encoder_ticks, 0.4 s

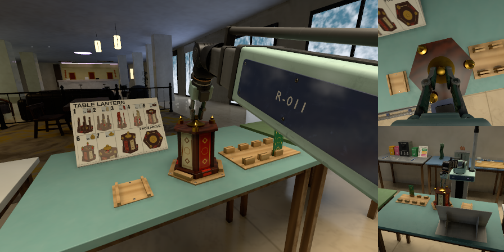R joints 9 105 51 51 0 -78 1, 685 -101 229, 43 -7 -90, -17 -98 0, 21. Torso joints 663. Camera 102 209 365, 87 -42 -26, -43 -90 -2
2150,3237,51,51,2044,1156,2060,21,663

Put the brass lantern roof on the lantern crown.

2150,3239,50,50,2045,1154,2059,44,663
